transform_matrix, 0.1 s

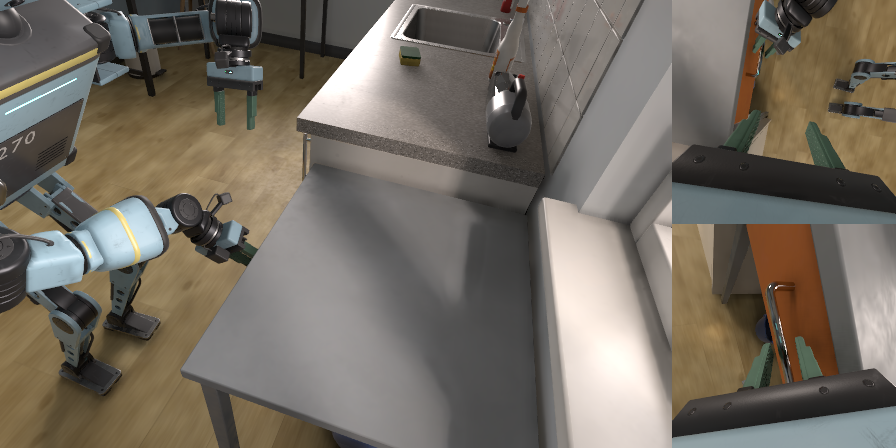R 610 6 725, 58 33 -74, 78 0 62, 32. L 493 180 961, 9 -31 -95, -99 1 -10, 64. Base. Camera 931 -570 1437, -17 72 -67, 95 30 8
right matrix: -0.207 0.784 0.585 0.610 0.943 0.000 0.333 0.006 0.261 0.620 -0.739 0.725; gripper: 0.032
left matrix: -0.041 -0.995 0.094 0.493 -0.951 0.010 -0.308 0.180 0.306 -0.102 -0.947 0.961; gripper: 0.064
base: 0.000 0.000 0.000

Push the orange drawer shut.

right matrix: -0.206 0.784 0.585 0.604 0.943 -0.001 0.333 0.002 0.262 0.620 -0.739 0.733
